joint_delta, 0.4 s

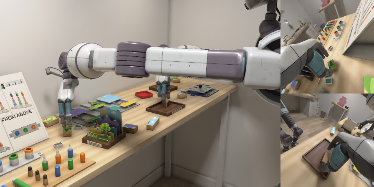R joints 76 59 -43 102 107 -89 -54, 613 -290 51, -17 -1 -99, -5 100 0, 44, tips 22 13 153, 21 102 155, 9 54 93. L joints 122 13 -107 47 86 -112 150, 900 197 71, 0 0 -100, 50 -87 0, 59, tips 21 -19 153, 30 -98 155, 6 -98 154. Torso joints 407. Base. Camera 150 1229 571, 36 -89 -30, -93 -37 0

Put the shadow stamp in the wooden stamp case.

R494502486496495516487500t500500500i500500500m500500500 L501501500501500499500501t500501500i500500500m500500500 T499 B500500500
